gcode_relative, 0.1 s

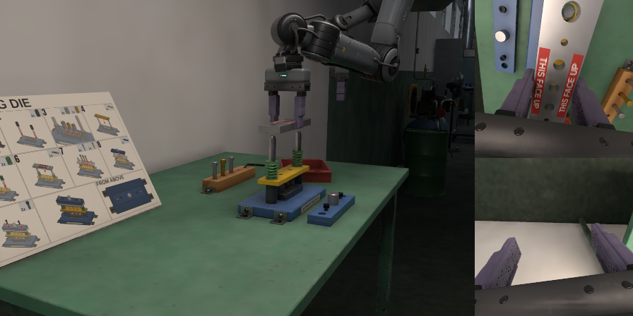R 244 -307 1067, 0 0 -100, 0 100 0, 94. L 319 542 1048, 0 0 -100, 98 -20 0, 50. Base. Camera 139 1605 1160, 27 -95 -18, -96 -27 0

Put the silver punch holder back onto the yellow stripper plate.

T2 G91 G1 X0.0 Y0.0 Z-8.0 A0.0 B0.0 C0.0 S40.0
